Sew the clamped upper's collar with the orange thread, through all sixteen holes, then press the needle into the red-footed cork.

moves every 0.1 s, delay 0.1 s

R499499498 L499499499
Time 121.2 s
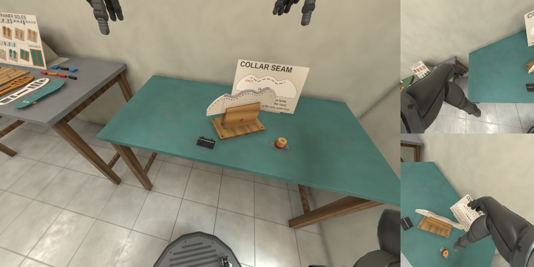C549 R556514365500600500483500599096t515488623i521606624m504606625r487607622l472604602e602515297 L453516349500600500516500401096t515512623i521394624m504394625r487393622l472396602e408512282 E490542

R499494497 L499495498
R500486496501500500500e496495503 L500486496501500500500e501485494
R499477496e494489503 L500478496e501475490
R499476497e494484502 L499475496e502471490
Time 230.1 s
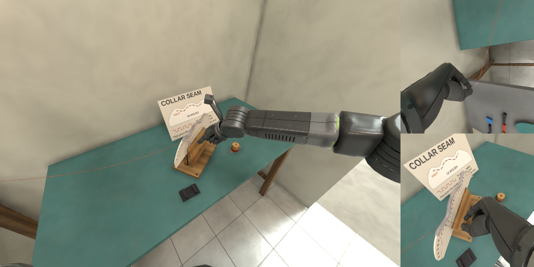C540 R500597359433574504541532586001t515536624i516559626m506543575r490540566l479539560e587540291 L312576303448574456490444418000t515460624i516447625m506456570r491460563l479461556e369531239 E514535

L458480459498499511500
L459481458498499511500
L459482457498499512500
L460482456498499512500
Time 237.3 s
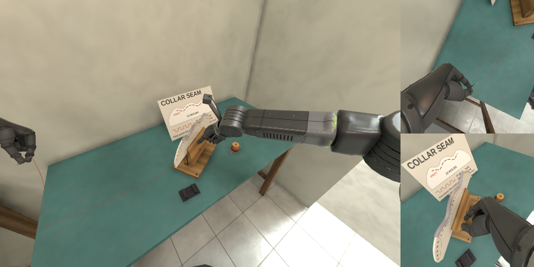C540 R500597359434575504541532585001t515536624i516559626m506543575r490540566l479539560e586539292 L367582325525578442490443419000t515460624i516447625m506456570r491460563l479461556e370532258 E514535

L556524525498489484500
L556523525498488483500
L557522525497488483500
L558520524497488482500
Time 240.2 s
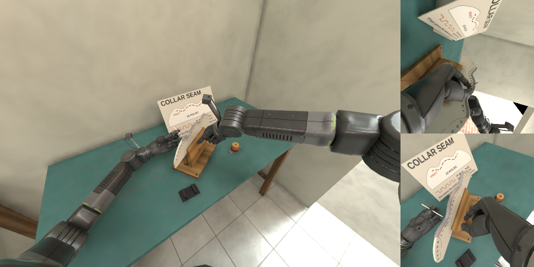C540 R499597359434575504541532585001t515536624i516559626m506543575r490540566l479539560e585539292 L473596372579439502463450422000t515460624i516447625m506456570r491460563l479461556e405615276 E514535

hold
hold
L501498497
L501498496
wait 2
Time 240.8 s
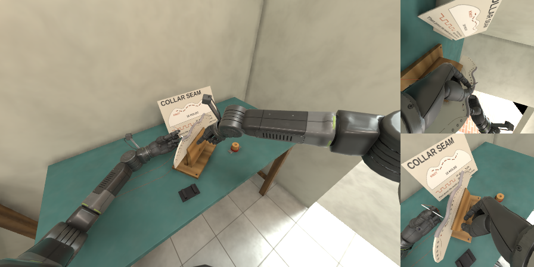C540 R499597359434575504541532585001t515536624i516559626m506543575r490540566l479539560e585539292 L473596371579439502463450422000t515460624i516447625m506456570r491460563l479461556e405615275 E514535

hold
hold
hold
hold
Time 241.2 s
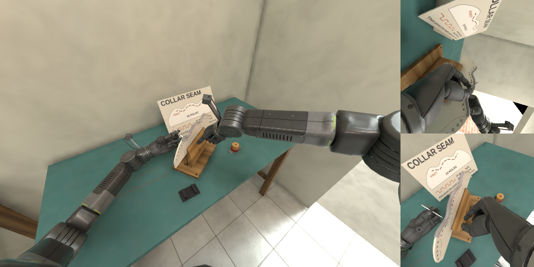C540 R499597359434575504541532585001t515536624i516559626m506543575r490540566l479539560e585539292 L473596371579439502463450422000t515460624i516447625m506456570r491460563l479461556e405615275 E514535

hold
hold
hold
hold
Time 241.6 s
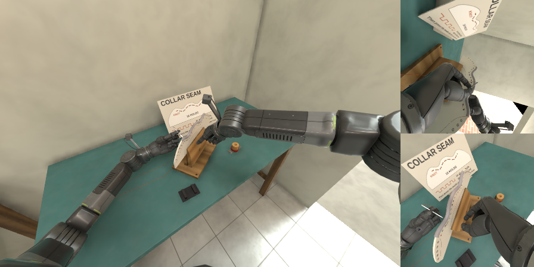C540 R499597359434575504541532585001t515536624i516559626m506543575r490540566l479539560e585539292 L473596371579439502463450422000t515460624i516447625m506456570r491460563l479461556e405615275 E514535

hold
hold
hold
hold
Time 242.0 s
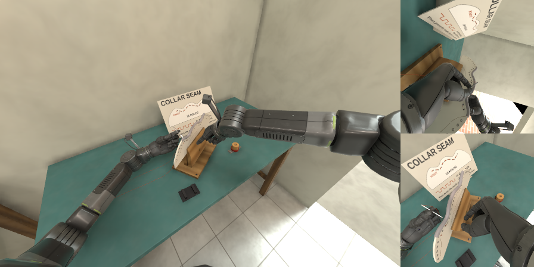C540 R499597359434575504541532585001t515536624i516559626m506543575r490540566l479539560e585539292 L473596371579439502463450422000t515460624i516447625m506456570r491460563l479461556e405615275 E514535

hold
L504497499499501499500
L508495499499502497500
L509494500499503496500
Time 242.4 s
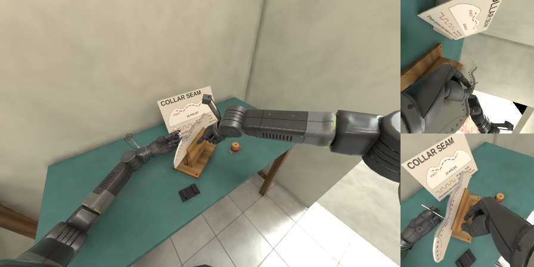C540 R499597359434575504541532585001t515536624i516559626m506543575r490540566l479539560e585539292 L474596371579438501462449423000t515460624i516447625m506456570r491460563l479461556e405615275 E514535

L508494500499502497500
L506495500499501498500
L505496499499501498500e507504501
L504498497e508506499
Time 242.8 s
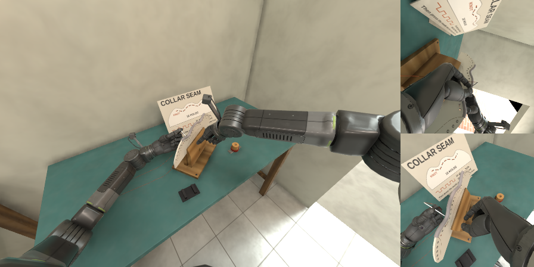C540 R499597359434575504541532585001t515536624i516559626m506543575r490540566l479539560e585539292 L476594372576435500458450424000t515460624i516447625m506456570r491460563l479461556e407615277 E514535

L504500496e507506497
L504501496e504504497
L504501496501500501500
L500503497502502504500
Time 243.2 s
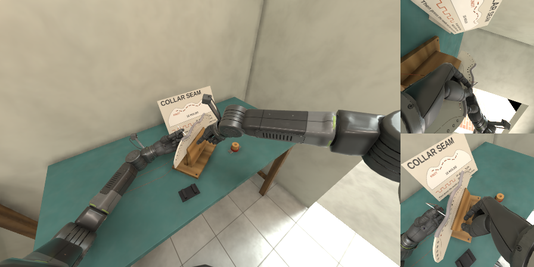C540 R499597359434575504541532585001t515536624i516559626m506543575r490540566l479539560e585539292 L478594371575434500457450425000t515460624i516447625m506456570r491460563l479461556e410617276 E514535

L497504497504505507500
L495505498505506509500
L497505497506507510500
L498504497506507511500
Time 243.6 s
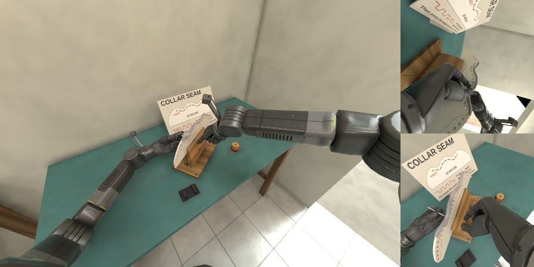C540 R499597359434575504541532585001t515536624i516559626m506543575r490540566l479539560e585539292 L477597370581442492457450425000t515460624i516447625m506456570r491460563l479461556e408615278 E514535

L499503497506507511500
L500501497506507510500
L502500497506506509500
L502499498505505508500
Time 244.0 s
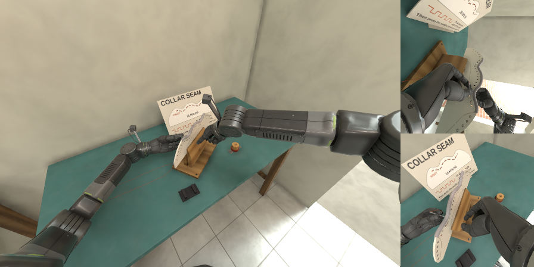C540 R499597359434575504541532585001t515536624i516559626m506543575r490540566l479539560e585539292 L477599369587455480457450425000t515460624i516447625m506456570r491460563l479461556e405611282 E514535

L502499498503504506500
L501499498502502503500
hold
hold
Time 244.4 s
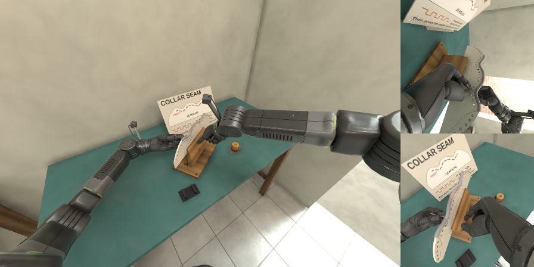C540 R499597359434575504541532585001t515536624i516559626m506543575r490540566l479539560e585539291 L477599368589462474457450425000t515460624i516447625m506456570r491460563l479461556e404608285 E514535

hold
hold
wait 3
R495499502499499497500 L504498497
R489498505497498493500 L508498496
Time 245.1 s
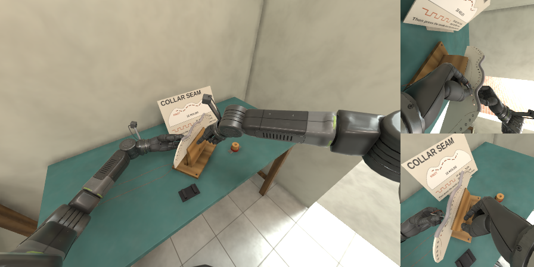C540 R499597359434575504541532585001t515536624i516559626m506543575r490540566l479539560e585539292 L477599368589462474457450425000t515460624i516447625m506456570r491460563l479461556e404608285 E514535

R485497506497497491500 L510498495
R486497505497497492500e470493508 L510498495
R488498505497497493500 L509498495
R491498504497498494500 L509498495
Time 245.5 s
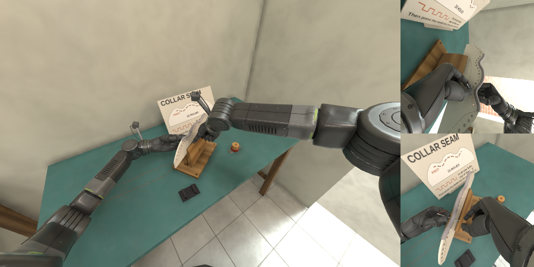C540 R494597361442581499541531586001t515536624i516559626m506543575r490540566l479539560e576538294 L480599367589462475457450425000t515460624i516447625m506456570r491460563l479461556e405609284 E514535

R493499502498498495500 L506499496
R495499501499499497500 L504499497
L502499498
hold
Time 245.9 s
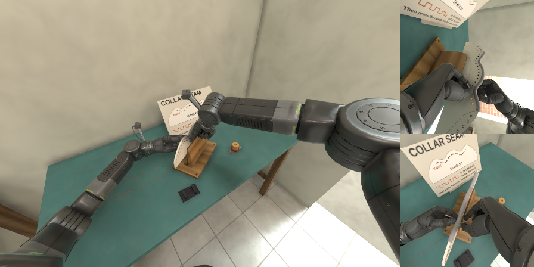C540 R491598363448585495541531586001t515536624i516559626m506543575r490540566l479539560e569537296 L482599366589462475457450425000t515460624i516447625m506456570r491460563l479461556e405610284 E514535

hold
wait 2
R501498498
R501497497
hold
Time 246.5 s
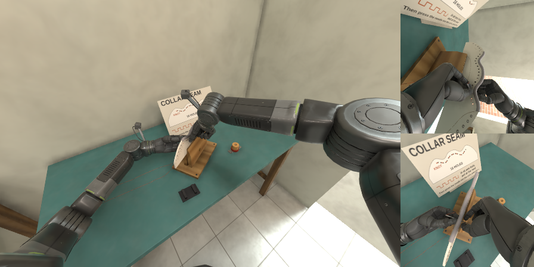C540 R491598363448585495541531586001t515536624i516559626m506543575r490540566l479539560e569537296 L482599366589462475457450425000t515460624i516447625m506456570r491460563l479461556e405610284 E514535

hold
R501499499
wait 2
Rt500503500i500496500
Rt500505500i501494500
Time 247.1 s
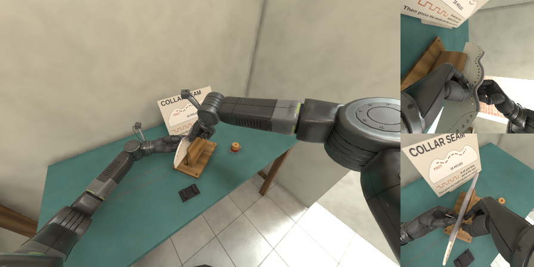C540 R491597362448585495541531586001t515536624i516559626m506543575r490540566l479539560e569537296 L482599366589462475457450425000t515460624i516447625m506456570r491460563l479461556e405610284 E514535

Rt500505500i501494500
Rt500505500i501495499
Rt500503499m500500499r500500499l500500499
Rm500500497r500500498l500500498 Lt500498499i500501499m500500501l500500501
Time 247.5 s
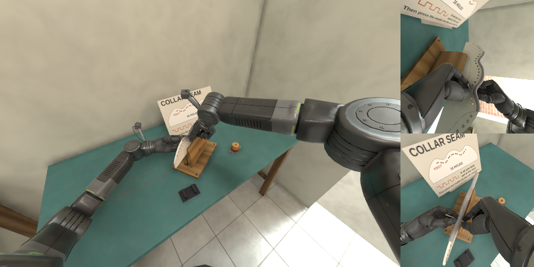C540 R491597362448585495541531586000t515539625i517554626m506543575r490540566l479539560e569537296 L482599366589462475457450425000t515460624i516447625m506456570r491460563l479461556e405610284 E514535

Rr500500497 Lt500502500i500498500m500500503r500500502l500500502
Rm500500497l501500498 Lt500504500i499495500m500500504
Lt500504500r500500502l500500502
Li499495501r500500502
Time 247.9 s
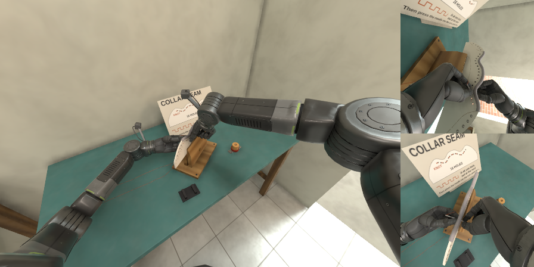C540 R491597362448585495541531586000t515540624i517554626m506543572r490540563l479539558e569537296 L483599366589462474457450425000t515462624i516446625m506456573r491460564l479461558e405610284 E514535

R501499498 Li499495501
R504499497502500498500 L498500500i499495501
R507499495504500495500 L494501501i499495501
R509499493506500492500 L491502501i500498500
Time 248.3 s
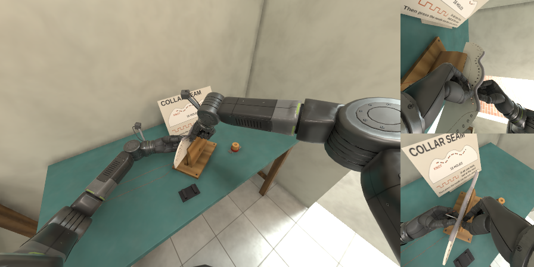C540 R492597362448586495542530586000t515540624i517554626m506543571r490540563l479539557e569537295 L482599366589462474457450425001t515465624i516441625m506456574r491460566l479461559e405610284 E514535

R509500492508499490500 L489503501i500501500
R509501492509499489500 L490504500i500502500
R508501493509499489500 L492504499
R506502495507499492500 L495503499
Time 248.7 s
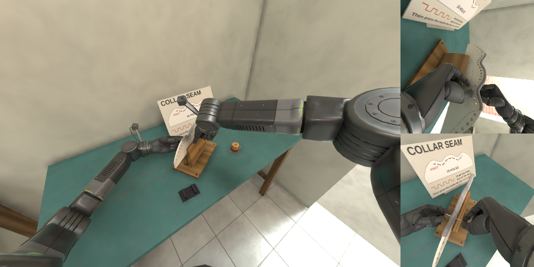C540 R495598360460591504544516589000t515540624i517554626m506543571r490540563l479539557e570532294 L478601367589462474457450425002t515465624i516441626m506456574r491460566l479461559e405610284 E514535

R504501496504499494500t500502499i500498499 L497502499
R502500497502500497500t500501500i500499500
R501499498t500499500i500501500
R501499499i500501500
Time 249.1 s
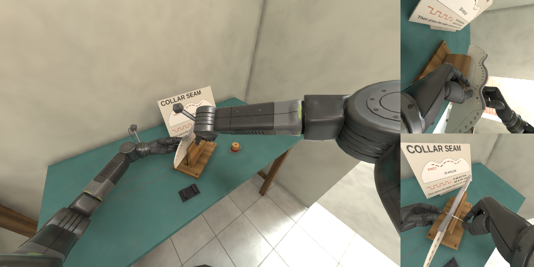C540 R497599359468594510544505590000t515539624i516554626m506543571r490540563l479539557e568530294 L476603367589462474457450425001t515465624i516441626m506456574r491460566l479461559e405610283 E514535

Rt500498500i500502500
Rt500497500i500503500
Rt500497500i499504500m500500501
Rm500500502r500500502l500500501
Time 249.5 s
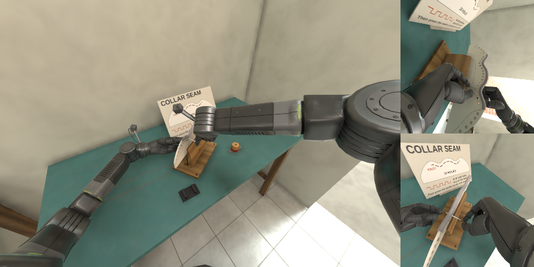C540 R497599359468594510544505590000t515537625i517556626m506543571r490540563l479539557e568530294 L476603367589462474457450425001t515465624i516441626m506456574r491460566l479461559e405610283 E514535

Rm500500502l500500502
Rm500500502
R500498499500500499500r500500501
R494497502498499495500m500500501l500500501e488508504
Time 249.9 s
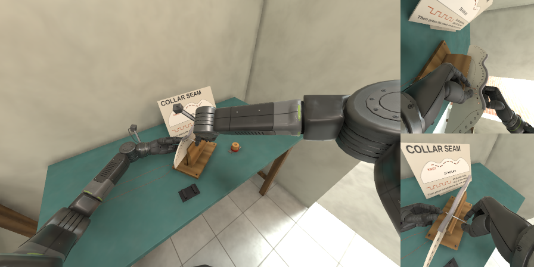C540 R497599359468594510544505590001t515535624i516559626m506543573r491540565l479539559e568530294 L476603367589462474457450425001t515465624i516441626m506456574r491460566l479461559e405610283 E514535

R487496506496499491500e477514506
R484497506495499490500e470516507 L500499499
R486496505496499491500e471509504
R491498502497499493500e478509503
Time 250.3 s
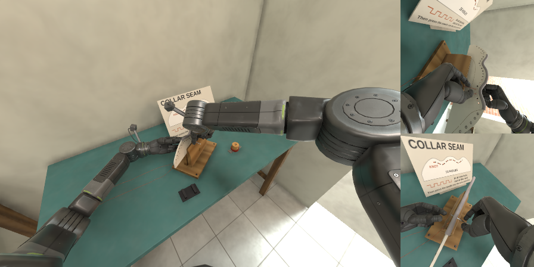C540 R494598361477597506544505590001t515535624i516559626m506543574r491540565l479539560e561534296 L476602367589462474457450425001t515465624i516441626m506456574r491460566l479461559e405610283 E514535

R495498501498500496500e486509502
R499498501499500498500
hold
hold
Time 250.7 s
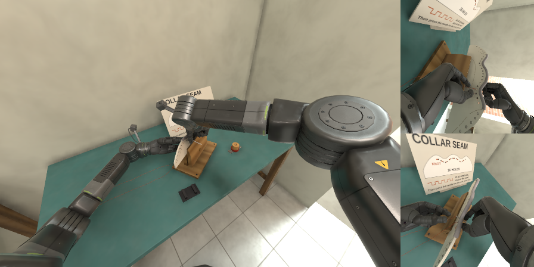C540 R491598362484599502543505590001t515535624i516559626m506543574r491540565l479539560e555537297 L476603367589462474457450425001t515465624i516441626m506456574r491460566l479461559e405610283 E514535

hold
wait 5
Rt500503500i500496500
Rt500505500i501493500
Rt500505500i501493499
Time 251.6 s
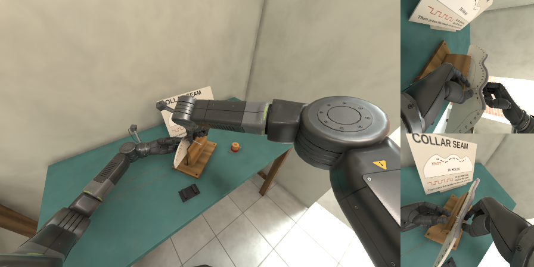C540 R491598362484599502543505590000t515536624i516558626m506543574r491540565l479539560e555537297 L476603367589462474457450425001t515465624i516441626m506456574r491460566l479461559e405610283 E514535

Rt500505500i501495499
Rt501503499i501495499
R502499497m500500498r499500499l500500498
R504500496r499500498e504505501 L500498500
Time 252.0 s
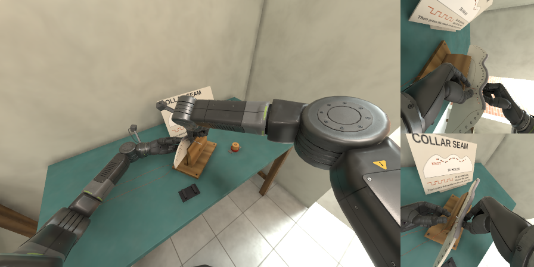C540 R491598362484599502543505590000t515540625i516554626m506543574r491540565l479539560e555537297 L476603367589462474457450425001t515465624i516441626m506456574r491460566l479461559e405610283 E514535

R507500495t500503499m500500497l500500498e509507501 L497495504501501503500
R510501495e510509502 L495491510503502506500
R513501494e514508501 L498486513505503511500
R514501493i500498499r500501499e516507500 L503483512507504515500
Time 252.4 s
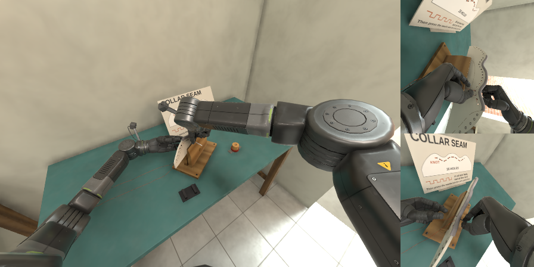C540 R494599361484599502543505590000t515538625i517552626m506543571r490540564l478539557e559538297 L475601369590465473458450425001t515465624i516441626m506456574r491460566l479461559e404608286 E514535

R520500490e523512500 L505484509509505518500
R527498488499500499500e530516498 L504488506509505519500
R539494490496500497500 L502492503509505519500
R549489494494499495500 L501493501508506518500
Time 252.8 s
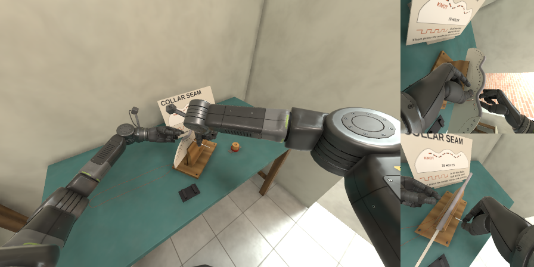C540 R501599358485599502543505590000t515538625i517550625m506543571r490541563l478539557e568543297 L477597373593490465464449422001t515465624i516441626m506456574r491460566l479461559e403599294 E514535

R556487495493498494500 L500496499509507517500
R558486494493498494500 L500497499509507517500
R558486493493498494500e534488486 L500498499510507517500
R558486492493498493500 L501496499511508516500
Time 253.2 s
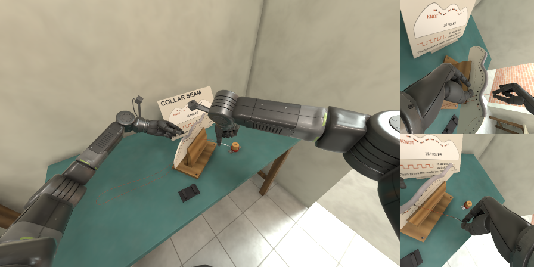C540 R522595355492599493542510590000t515538625i517550625m506543571r490541563l478539557e583541293 L476597373589516457469451419001t515465624i516441626m506456574r491460566l479461559e402591299 E514535

R558486492494498494500 L501496499511508515500
R557488491494498494500 L501495499512509514500
R558487491495498494500e530493481 L502494500512509514500
R557487491495498494500e528490479 L503494500513509513500
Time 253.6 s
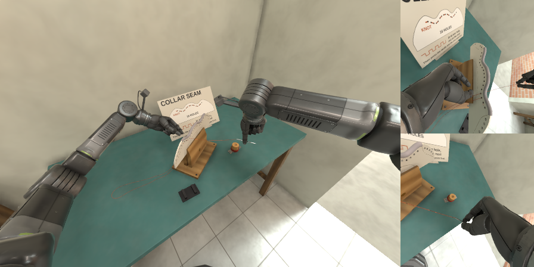C540 R545590352501599484541514590000t515538625i517550625m506543571r490541563l478539557e596538286 L476597373577541452470457415001t515465624i516441626m506456574r491460566l479461559e402585303 E514535

R558488490496498494500 L503495499513510513500
R558488490496497494500 L503494499513510512500
R558489489496497494500 L503496499512510512500
R558488489496497494500 L502497499511510511500
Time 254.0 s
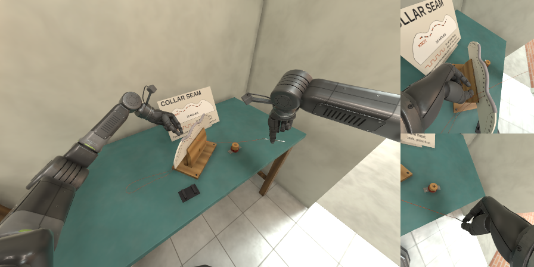C540 R568586349509597478539516591000t515538625i517550625m506543571r490541563l478539557e607535277 L476596373562562452465467412001t515465624i516441626m506456574r491460566l479461559e404581307 E514535

R557488488497497494500e522495476 L502498498509508508500
R558489487497497493500e522496475 L501498498507506506500
R557489486498497493500e520497474 L501498498504504503500
R557490485498498492500e518498475
